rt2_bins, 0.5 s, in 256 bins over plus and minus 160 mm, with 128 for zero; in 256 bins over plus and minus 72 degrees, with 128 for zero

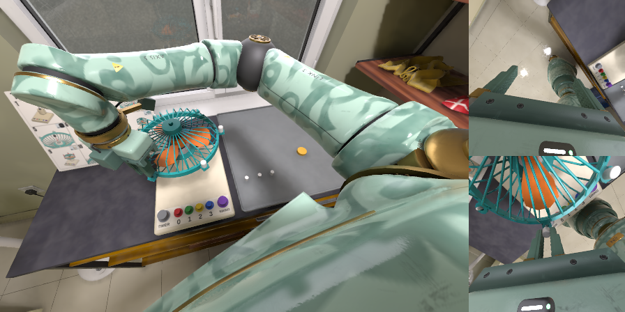R 408 33 236, 0 0 -100, -77 -64 0, 14. L 305 417 386, 0 -1 -100, 28 -96 0, 110. Base. Head -34 55. Camera 137 -40 556, 48 -32 -82, -55 -83 0

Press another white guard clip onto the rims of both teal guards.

0 128 128 108 128 128 128 254 128 128 128 128 128 128 0 128 128 128 128 128
